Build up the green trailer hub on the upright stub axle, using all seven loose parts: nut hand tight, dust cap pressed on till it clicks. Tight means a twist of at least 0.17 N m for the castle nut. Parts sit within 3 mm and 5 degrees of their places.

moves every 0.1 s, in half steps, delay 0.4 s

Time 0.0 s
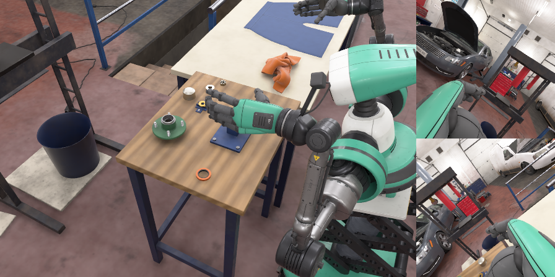C546 R578639532413529459457499590096t515488623i521606624m504606625r487607622l472604602e673690565 L508622401468525591595516529096t515512623i521394624m504394625r487393622l472396602e548697342

hold
R504490499e497496503 L504490499
R507472496501500502500e492482502 L507472496501500502500e506478498
R507456496e496466499 L509456493e508462498
R503454497e503456495 L505454496e506458498
R498462501e507460494 L498464501e504464501
R493482504499500498500e513472494 L491480507499500498500e499478504
R491498505e509490495 L490498507
R493506504
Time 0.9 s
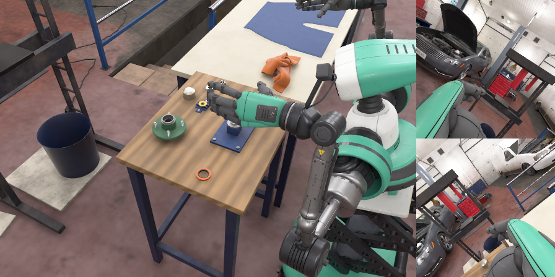C546 R580632531413528459457498590096t515488623i521606624m504606625r487607622l472604602e671687565 L510615400468524592594517529096t515512623i521394624m504394625r487393622l472396602e549692341

hold
hold
hold
B499501501
B497507505
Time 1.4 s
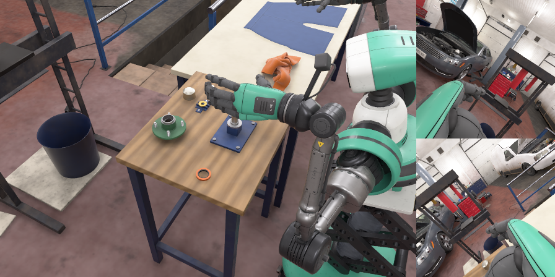C546 R578629532413529459457499590096t515488623i521606624m504606625r487607622l472604602e673681564 L508612402468525591595516528096t515512623i521394624m504394625r487393622l472396602e549687342

B493515512
B489524519
B486531525
B483538530
B480542534
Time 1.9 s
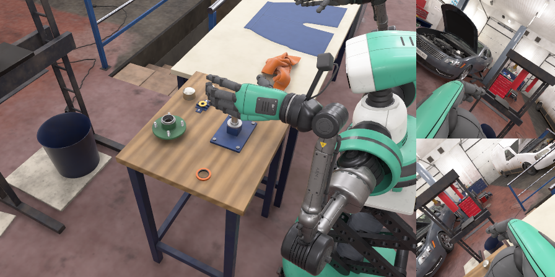C546 R577629530414528458456499590096t515488623i521606624m504606625r487607622l472604602e672681563 L509612399467525591594516529096t515512623i521394624m504394625r487393622l472396602e550687340

B479544536
B479545537
B479544536
B481541533
R502500502 B483536529
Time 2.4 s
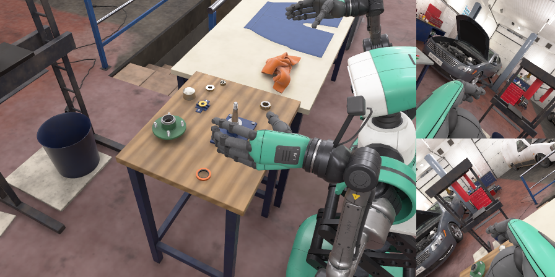C546 R566629501419529449447499585096t515488623i521606624m504606625r487607622l472604602e658681546 L512612363458525587591516539096t515512623i521394624m504394625r487393622l472396602e558687313

B487530524
B490522518
B494513510
hold
hold
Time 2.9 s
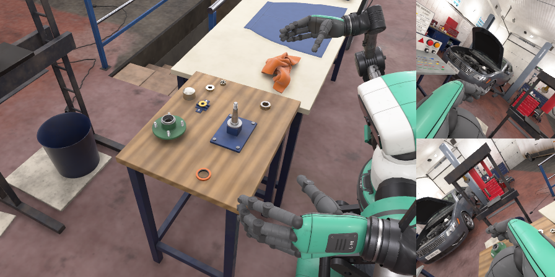C546 R558629467425529440437498578096t515488623i521606624m504606625r487607622l472604602e643681523 L520612324448525582585516550096t515512623i521394624m504394625r487393622l472396602e573687279

hold
hold
hold
hold
hold
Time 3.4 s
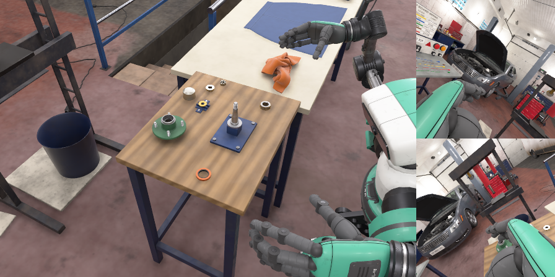C546 R557629461427529438435498576096t515488623i521606624m504606625r487607622l472604602e640681516 L523612317446525580584516552096t515512623i521394624m504394625r487393622l472396602e578687269

hold
hold
hold
hold
E487501
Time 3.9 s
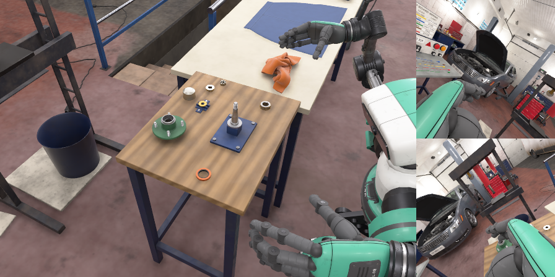C546 R557629460427529438435498576096t515488623i521606624m504606625r487607622l472604602e640681516 L523612316446525580584516552096t515512623i521394624m504394625r487393622l472396602e578687269

E460504
E426507
E395510
E376511
E373512
E387510
E416508
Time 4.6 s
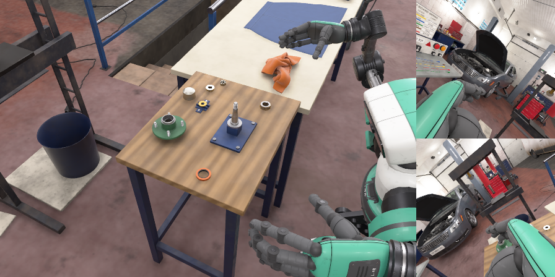C546 R557629460427529438435498576096t515488623i521606624m504606625r487607622l472604602e640681516 L523612316446525580584516552096t515512623i521394624m504394625r487393622l472396602e578687269

hold
hold
hold
hold
hold
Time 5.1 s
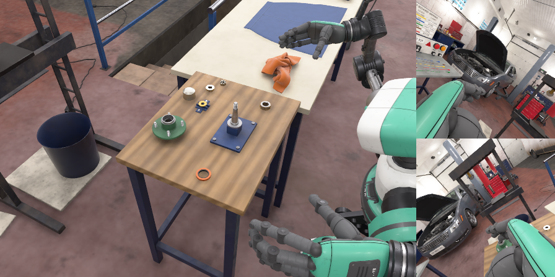C546 R557629460427529438435498576096t515488623i521606624m504606625r487607622l472604602e640681516 L523612316446525580584516552096t515512623i521394624m504394625r487393622l472396602e578687269

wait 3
R500500494496498499500
R496498483487492499500e497500500
R494496471477484498500e494500500
R495494458466478496500e492502500
R496492445456472492500e487502502
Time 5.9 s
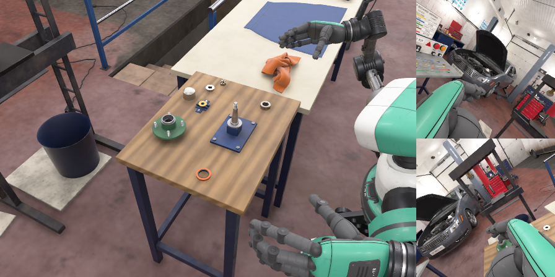C546 R557629460427529438435498576096t515488623i521606624m504606625r487607622l472604602e640681516 L523612316446525580584516552096t515512623i521394624m504394625r487393622l472396602e578687269

R498486436444466487500e483500501
R502480429433462482500e480500501
R506470427419458476500e479500500
R511460429411454468500e477502501
R512450436402450457500e472498499
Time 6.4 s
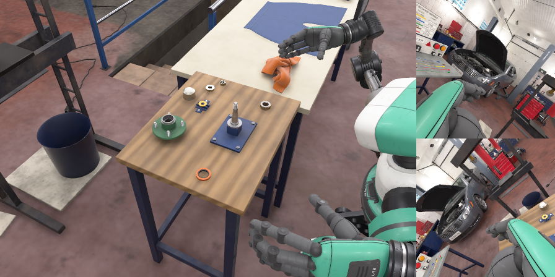C546 R556627451439514422425519563096t515488623i521606624m504606625r487607622l472604602e637681516 L523612316446525580584516552096t515512623i521394624m504394625r487393622l472396602e578687270

R510442447395448446500e469500499
R502436462390446433500e467496497
R492434476387444422500e466494496
R475436491385444412500e463496496
R456444506383442403500e463492493
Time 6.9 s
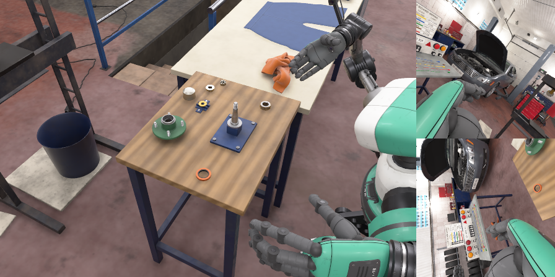C546 R560617432468462413425567498096t515488623i521606624m504606625r487607622l472604602e631681516 L523612316446525580584516552096t515512623i521394624m504394625r487393622l472396602e578687269

R436458517384442395500e464488492
R416476521384444390500
R401498521387446387500
R388522520388450385500
R383548516390456387500
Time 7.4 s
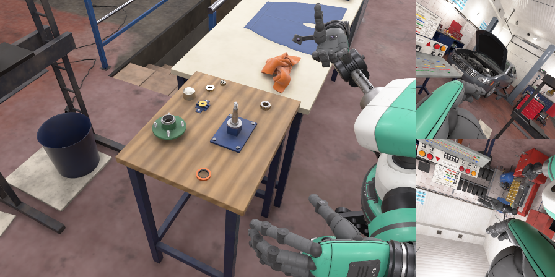C546 R555599428450423460503544410096t515488623i521606624m504606625r487607622l472604602e622679515 L523612316446525580584516552096t515512623i521394624m504394625r487393622l472396602e578687269

R386572510392464386500e465488488
R393594505397474391500e474478487
R405606501401484395500e478476488
R421616498410494400500e475478486
R436624496419504405500e477482487
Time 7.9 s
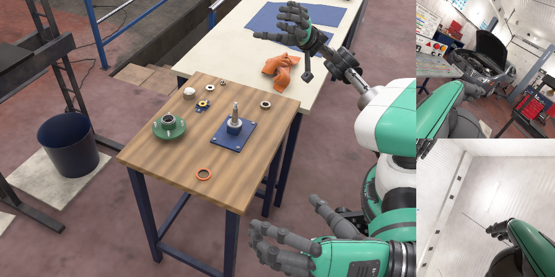C546 R527603433404482479527427437096t515488623i521606624m504606625r487607622l472604602e612675511 L523612316446525580584516552096t515512623i521394624m504394625r487393622l472396602e577687270

R453622495428512410500e477484487
R469616496438516420500e481484488
R483606498448520429500e485482489
R493594499459522438500e488480489
R500580500466522448500e490482491
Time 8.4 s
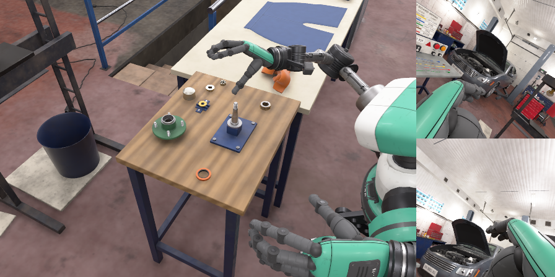C546 R504633431424544453444418513096t515488623i521606624m504606625r487607622l472604602e605670508 L523612316446525580584516552096t515512623i521394624m504394625r487393622l472396602e577687270

R504562498474518457500e490486493
R506548500483514468500e493492493
R504532501490510478500e493496496
R504516501495506488500e497494497
hold
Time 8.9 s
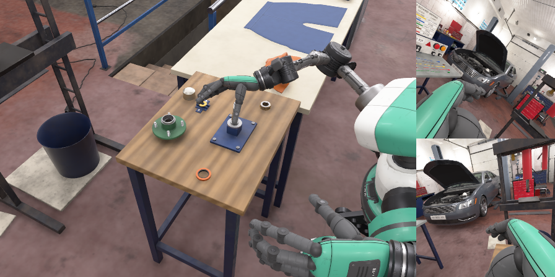C546 R500661430449561440416480551096t515488623i521606624m504606625r487607622l472604602e601666505 L523612316446525580584516552096t515512623i521394624m504394625r487393622l472396602e577687270

hold
hold
hold
Rm500497500
Ri498500500m500480498r500487501l500497502
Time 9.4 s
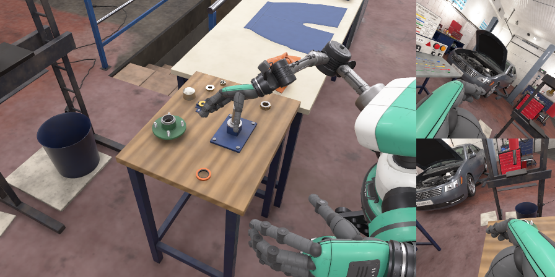C546 R502669430455564438419500559096t515488623i521606624m504606625r487607622l472604602e600665504 L523612316446525580584516552096t515512623i521394624m504394625r487393622l472396602e577687270

Ri496500500m500453483r500460494l502476507
Ri495500500m502445459r502440468l506444494
Rm503463455r503451451l507440465
Ri498500500m502486469r503478455l504465454
Rr501496477l501493469
Rm500500496l500501487
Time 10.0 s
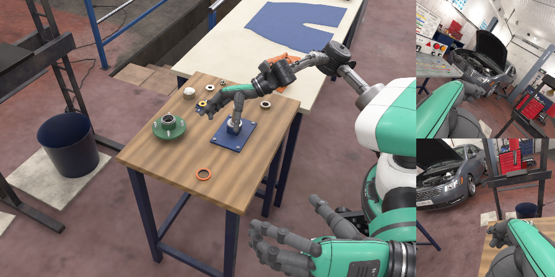C546 R502669430455564438419500558084t515488623i518606624m504568615r487576619l473587609e600665504 L523612316446525580584516552096t515512623i521394624m504394625r487393622l472396602e577687270

R500500500t500501500i500499500r500500497l501501495
R499516501504494498500t500506502i500493502
R497540500507488495500t500511501i500488501
R496564502511480491500t500514500i500485497
R493580505515476489500t500511498i500489494
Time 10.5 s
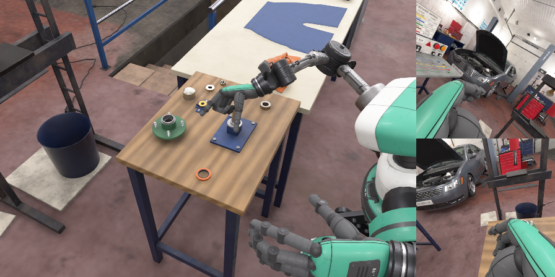C546 R502669430455564438419500558072t515488623i515605624m506544574r490540568l478539562e600665504 L523612316446525580584516552096t515512623i521394624m504394625r487393622l472396602e577687270

R489584506518474492500t500509493i500494493e494526503
R485584508518472492500t500505493i500495492e492522500
R477582514518472492500t500503494i500496494e486518495
R467576519519474493500t500504494i500498497
R464576513518474495500t500508498i500495500m500500499r500500499l500500499
